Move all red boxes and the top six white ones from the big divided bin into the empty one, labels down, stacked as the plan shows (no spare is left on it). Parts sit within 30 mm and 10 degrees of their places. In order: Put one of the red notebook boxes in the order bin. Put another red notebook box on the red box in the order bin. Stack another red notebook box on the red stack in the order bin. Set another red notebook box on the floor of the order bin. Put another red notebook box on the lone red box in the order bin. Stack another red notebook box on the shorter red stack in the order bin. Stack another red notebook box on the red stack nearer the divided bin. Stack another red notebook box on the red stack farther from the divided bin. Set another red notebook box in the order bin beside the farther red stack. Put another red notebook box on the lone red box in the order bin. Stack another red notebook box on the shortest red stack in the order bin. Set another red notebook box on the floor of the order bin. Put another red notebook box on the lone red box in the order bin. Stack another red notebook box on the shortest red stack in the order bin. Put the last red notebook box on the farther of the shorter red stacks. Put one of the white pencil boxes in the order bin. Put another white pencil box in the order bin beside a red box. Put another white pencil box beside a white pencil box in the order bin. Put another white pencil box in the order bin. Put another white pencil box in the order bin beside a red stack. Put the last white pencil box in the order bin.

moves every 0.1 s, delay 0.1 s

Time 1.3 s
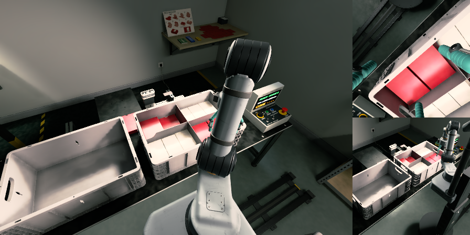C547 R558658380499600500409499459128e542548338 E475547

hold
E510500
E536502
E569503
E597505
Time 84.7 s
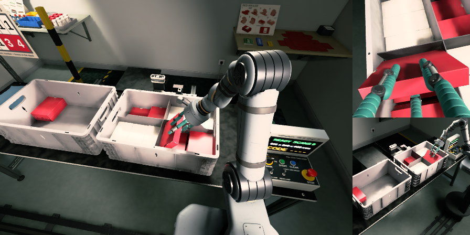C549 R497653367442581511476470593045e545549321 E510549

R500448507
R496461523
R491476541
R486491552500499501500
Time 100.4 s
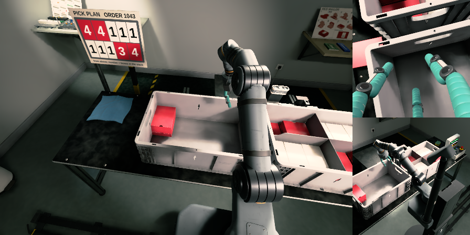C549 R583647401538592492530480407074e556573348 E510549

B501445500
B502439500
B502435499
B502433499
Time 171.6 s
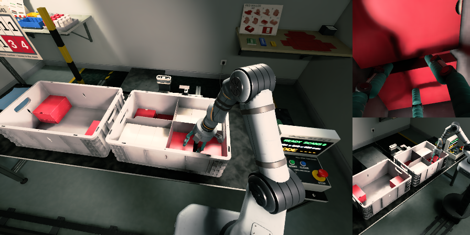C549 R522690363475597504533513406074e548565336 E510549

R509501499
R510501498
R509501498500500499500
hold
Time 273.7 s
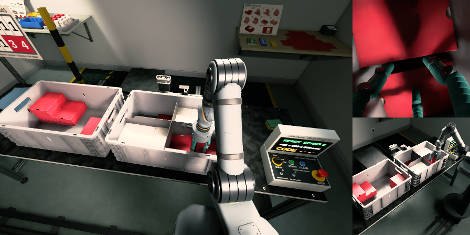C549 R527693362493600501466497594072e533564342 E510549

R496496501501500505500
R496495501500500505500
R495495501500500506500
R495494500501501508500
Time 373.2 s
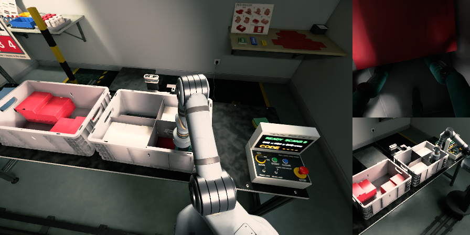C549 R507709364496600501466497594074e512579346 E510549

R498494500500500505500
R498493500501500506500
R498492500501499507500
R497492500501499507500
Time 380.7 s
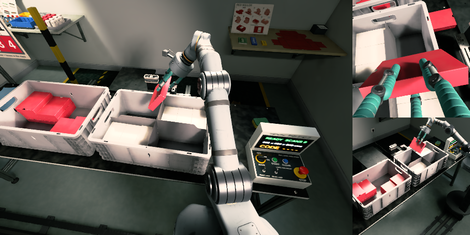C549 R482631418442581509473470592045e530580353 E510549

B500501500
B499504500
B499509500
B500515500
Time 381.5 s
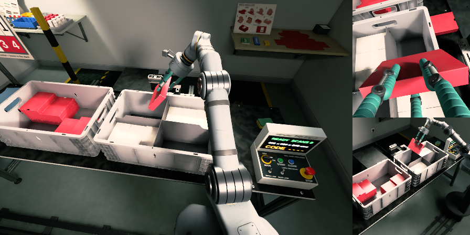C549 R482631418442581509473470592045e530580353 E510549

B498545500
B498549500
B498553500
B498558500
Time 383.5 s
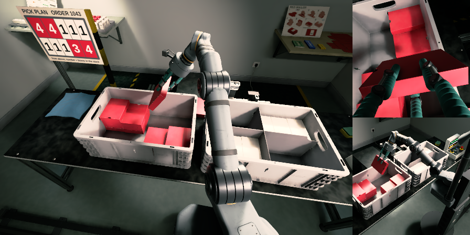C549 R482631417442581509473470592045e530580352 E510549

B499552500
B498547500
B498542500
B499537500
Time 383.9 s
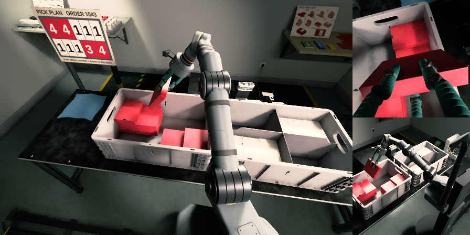C549 R482631417442581509473470592045e530579352 E510549

B499531500
B499525500
B499519500
B499513500
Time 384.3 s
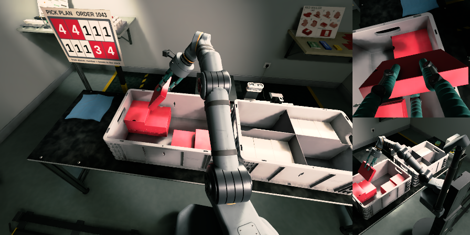C549 R482631417442581509473470592045e531579352 E510549

B500506500
hold
hold
hold
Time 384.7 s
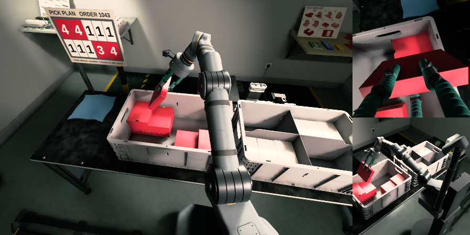C549 R482631417442581509473470592045e530579352 E510549

R499499500
hold
hold
hold
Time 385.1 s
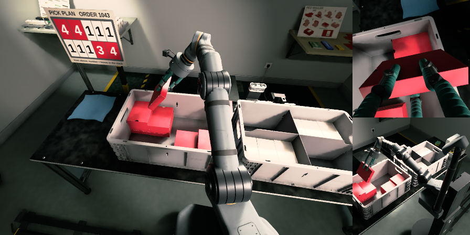C549 R482631418442581509473470592045e530580352 E510549

hold
R500502500
R500513500
R501527500
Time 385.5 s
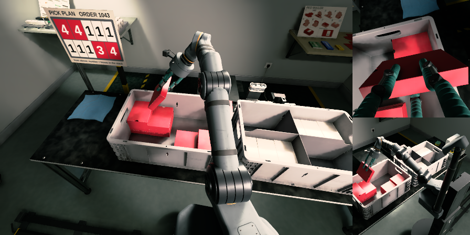C549 R482631418442581509473470592045e530580353 E510549

R500538502
R499542504500499499500
R498539505
R498532504
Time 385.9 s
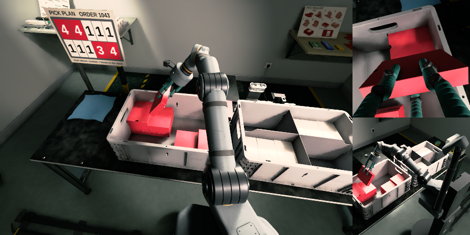C549 R482646419442581509473470591045e529583354 E510549

R498524502
R498519501
R498517501
R499517501
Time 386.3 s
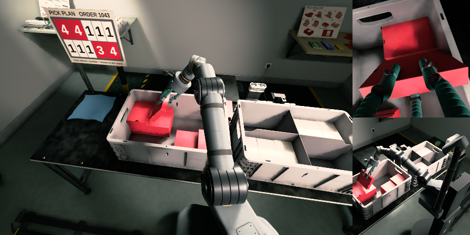C549 R481658420442581509472470591045e528588356 E510549

R499517500
R499515500
R499509500
hold
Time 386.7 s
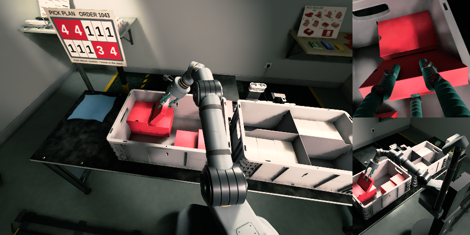C549 R480666420442581509472470591045e527592357 E510549

hold
hold
hold
R500500500500500500540
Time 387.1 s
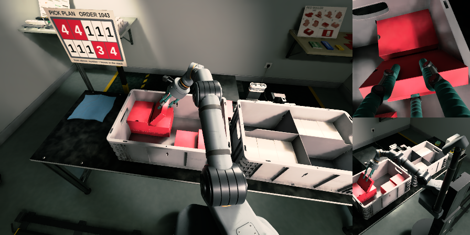C549 R480666420442581509472470591045e527592357 E510549

R501501500500500499540
R501501499500500498540
R501501499500500498540
R501501500500500499540
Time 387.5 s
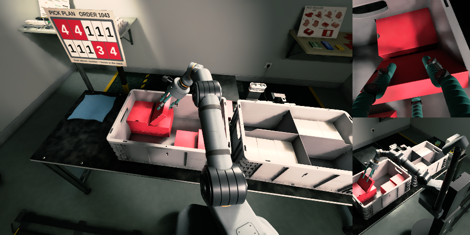C549 R480667420443582509472471591066e527592357 E510549

R502501500500500499540
R502501500499500499540
R501501500499500498540
R501504500500500497500
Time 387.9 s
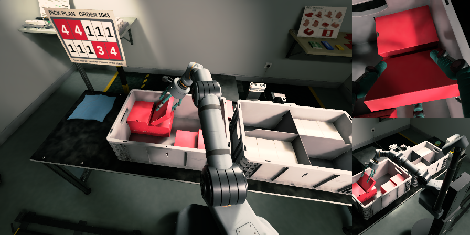C549 R481667420445583508471472592101e526592357 E510549

R501507500500500496500
R500510499499500495500
R500514500499500494500
R499517500500500495500
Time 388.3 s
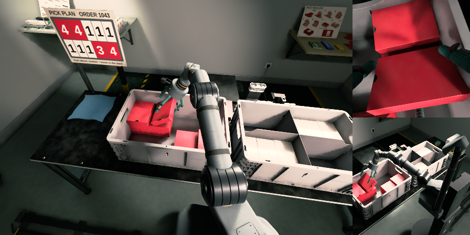C549 R481671420450586507469475592128e525594357 E510549

R498520500500500495500
R496520500
R495519501
R499514501
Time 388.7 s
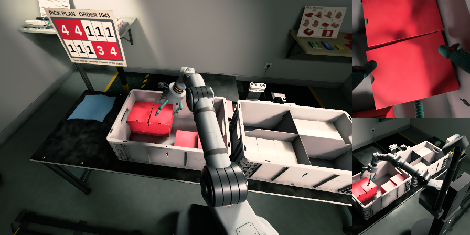C549 R480679420455589507468477592127e522599358 E510549

R503504501
R506500499
R506499499
R508499499
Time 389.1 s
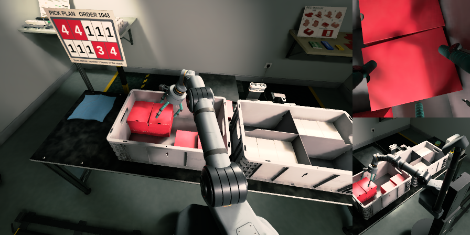C549 R481681420455589507468477592128e522601359 E510549

R511497499
R513494498
R513489498
R510480496499500498500
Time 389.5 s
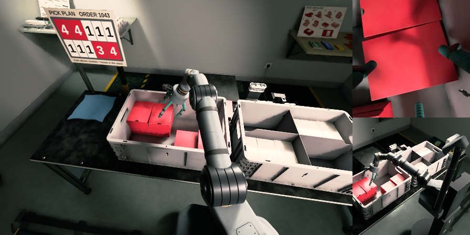C549 R486679419455589507468476592128e524597358 E510549

R508472494499500496500
R508463492499500495500
R510457491499500495500
R511456491499500495500
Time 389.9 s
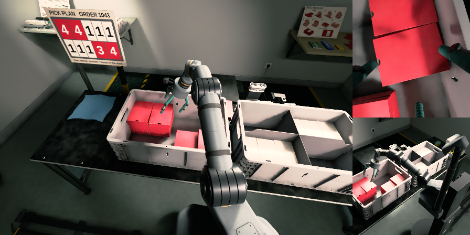C549 R490666417460591507467478592128e525588355 E510549

R510460491499500495500
R508468493498500496500
R506477495498500497500
R503488498
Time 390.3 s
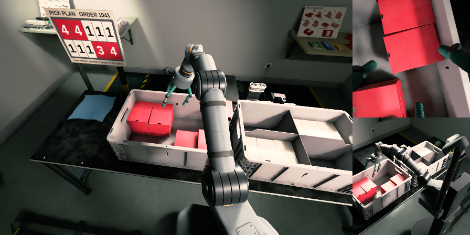C549 R494650414466594506467481592128e526578351 E510549

hold
hold
hold
R515501493500501499492
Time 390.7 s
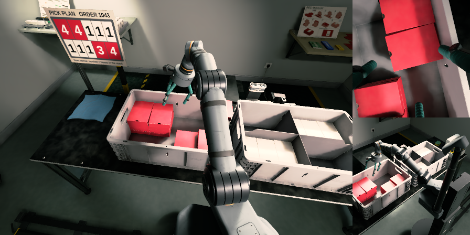C549 R494648413466594505466483592128e526578351 E510549

R529501485499503498500
R540499479498505497500e512477481
R544499476497506496500e513479481
R547501475497506496500e516480481
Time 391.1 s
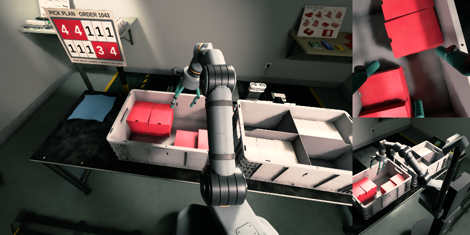C549 R507648407469595506471485594120e529570346 E510549

R548501475497505496500
R549500475497505496500
R549500476497506495500
R548501475496506495500
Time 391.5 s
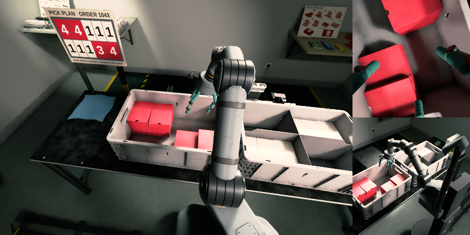C549 R528649396475597505479489597120e537562337 E510549

R548501475496506496500
R549501476497506496500
R549500476497506496500
R548500475497505496500
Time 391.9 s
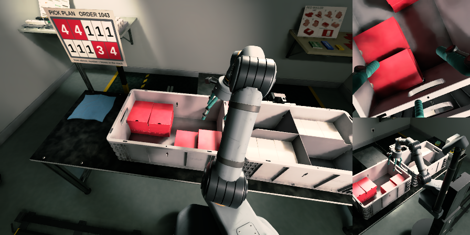C549 R548649385480598504487493599120e545557331 E510549

R548501475496506496500
R548501475496506496500
R548501476497506496500
R548501476497506496500
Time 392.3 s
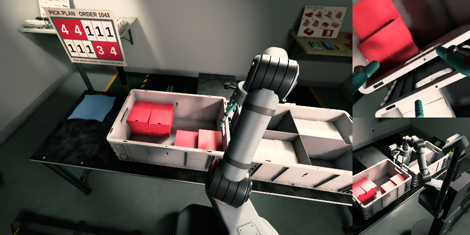C549 R569649374486599501496498600120e553554326 E510549

R547500475497506496500
R548500475497506496500
R548501476497505496500
R548501476497506496500
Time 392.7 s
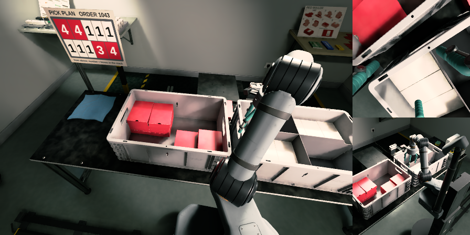C549 R589650364491600499505502600120e562553322 E510549

R547501476497506496500
R545500476498506496500
R543500478498505496500
R535500482498504497500
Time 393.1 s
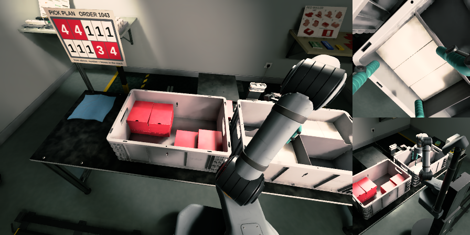C549 R609650353496600496514505599120e572554319 E510549

R525501487498503498500
R513500494
hold
R499500500500500499500
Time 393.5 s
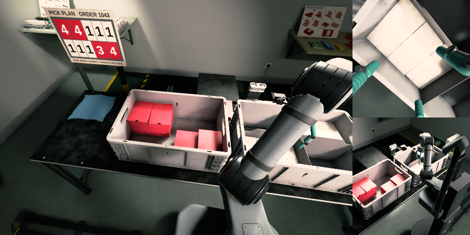C549 R618650349498600494517506598120e578555317 E510549

hold
R500500500
R500503500499500500500
R499517498495500501500
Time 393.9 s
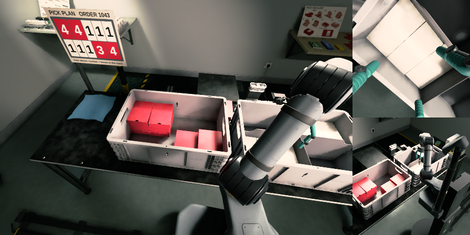C549 R618650349499600494517506598120e578555317 E510549

R498533496490500502500
R499543494487500502500
R499544494487500501500e514531528
R499538494489500501500e511531524
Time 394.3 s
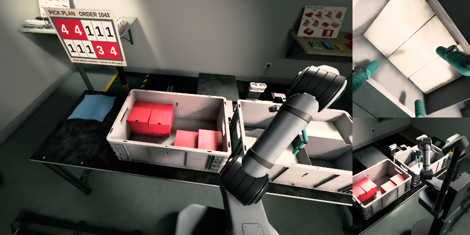C549 R618665346495598478517522596120e583562325 E510549

R498530495492500501500
R499521499495500500500
R501513503
R502506511500499500500
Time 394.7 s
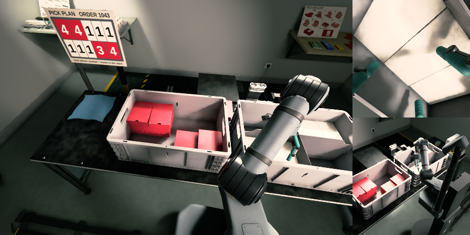C549 R617677345494594467517533593120e587574333 E510549

R503502518
R504501524
R505500526
R504500526
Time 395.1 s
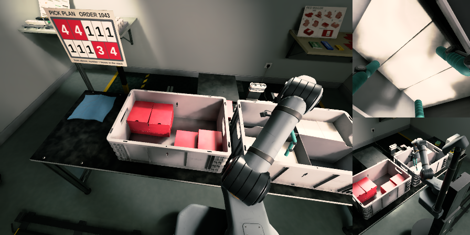C549 R619677353494594467516533593119e589578338 E510549

R503501523
R503501517
R502501510
R500504503
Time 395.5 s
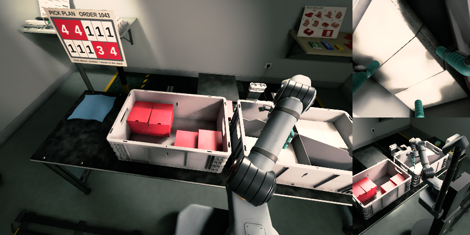C549 R620677362494594468516533593120e592584342 E510549

R500506498
R500510495
R500513495
R499515496
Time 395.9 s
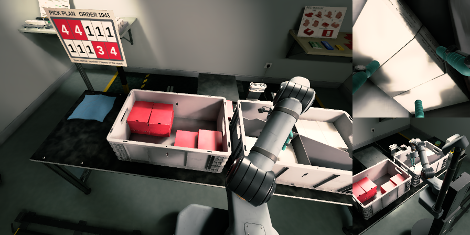C549 R620681361494594468516533593120e592586343 E510549

R498514496
R499509494
R499504492
R499501491
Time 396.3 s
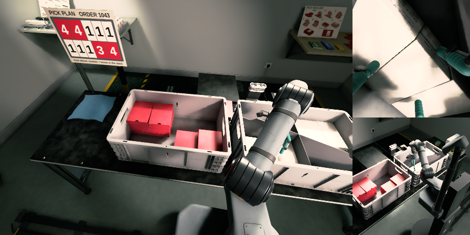C549 R620686359494594468516533593120e592587343 E510549

R498500491
R499500492
hold
hold
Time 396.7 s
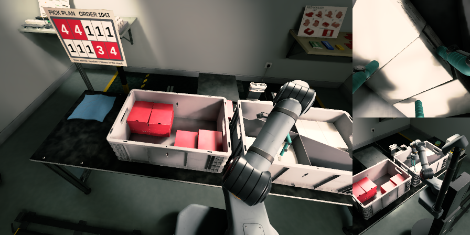C549 R619686357495595469516531594121e591585341 E510549

R500499493499501500500
R500498492501501500500
R500497491506501499500
R501495491511501498500
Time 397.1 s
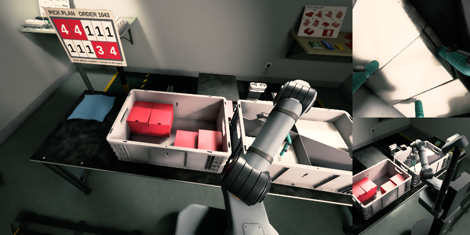C549 R619686356495596472516529595122e590584340 E510549

R501494491514501498500
R501494491514501498500
R500494491514501498500
R500494491514501497500
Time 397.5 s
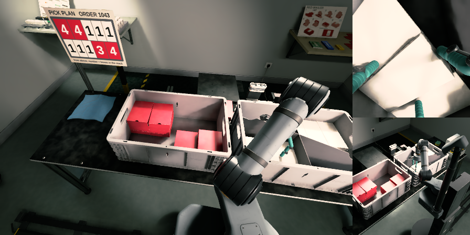C549 R619684356499600494516506599122e587574330 E510549

R500495491514502498500
R500496491512502498500
R501498491506501499500
hold
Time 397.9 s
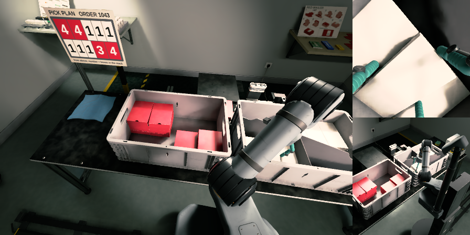C549 R619682356503599516516484597122e583567321 E510549

hold
R501501493499502501474
R501500494
R502500495
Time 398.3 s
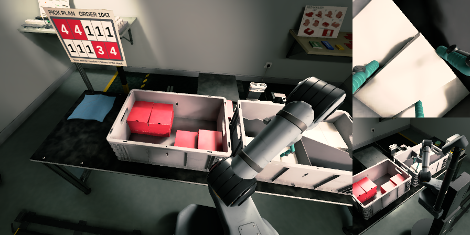C549 R619682356503599516516483597120e583567320 E510549

R502501496
R502501495
R502499497498501501500
R502494502494501501500
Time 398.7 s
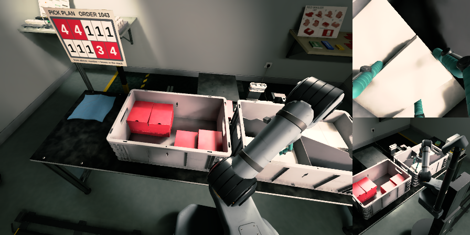C549 R619682358503599516517484597108e583568321 E510549

R503487507490501502500
R502485508488500502500
R501487506488499501500
R499490503490500501500
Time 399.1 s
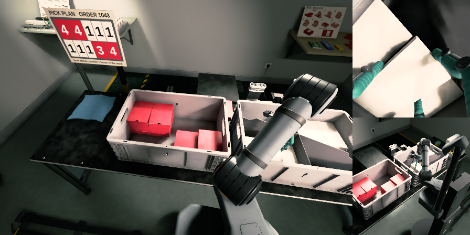C549 R620678360499600501517499598106e585569327 E510549

R495492503493500501500
R485496504495500501500
R475499507497500500500
R470501508
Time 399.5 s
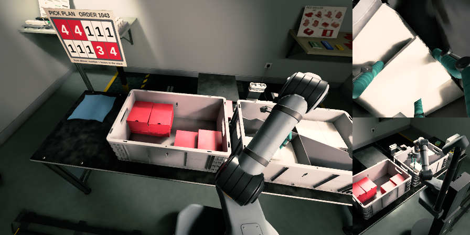C549 R615676362498600491518509598106e584571332 E510549

R473502507
R484505503
R494507501499499501500
R499505500
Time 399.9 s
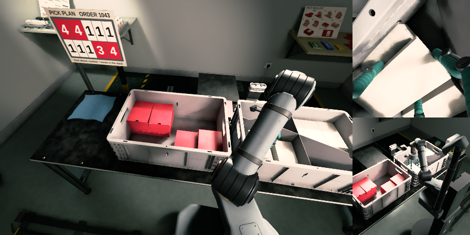C549 R607678364499600491518509598106e577570334 E510549

hold
hold
R500499500
hold
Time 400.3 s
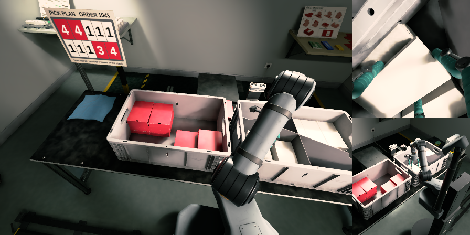C549 R606678365498600491517510598106e578571335 E510549

hold
R500499500500500500500
R500500500500500500514
hold
